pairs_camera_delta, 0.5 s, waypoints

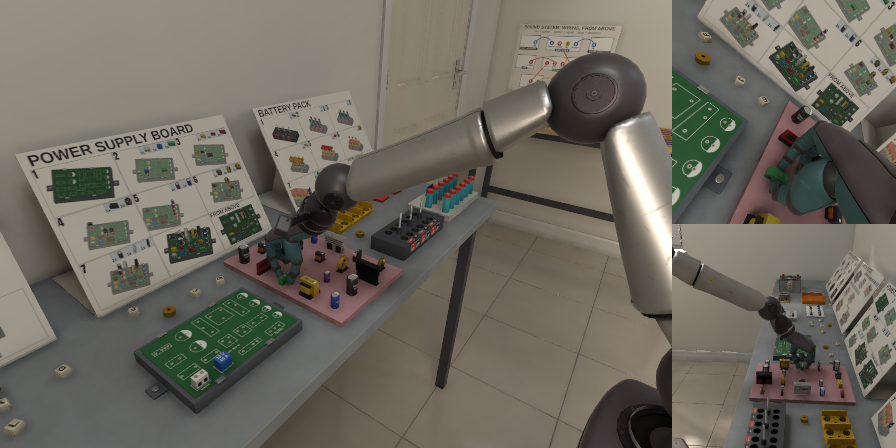R -98 99 786, -2 89 46, -80 -29 53, 6, tips 15 32 124, 15 63 126, 6 43 74, -10 40 66, -22 40 59. Base. Camera 1251, 2 -89 -45

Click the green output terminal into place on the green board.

position x=+0 y=+1 z=+1 rotation rx=-0.1 ry=+0.1 rz=-0.1 grip=-6 thumb thumb_x=+1 thumb_y=+9 thumb_z=-2 index index_x=+2 index_y=-12 index_z=-3 middle middle_x=+0 middle_y=+0 middle_z=-3 ring ring_x=+0 ring_y=+0 ring_z=-3 little little_x=+1 little_y=+0 little_z=-2 | base forward=+0 left=+0 turn_left=+0.0
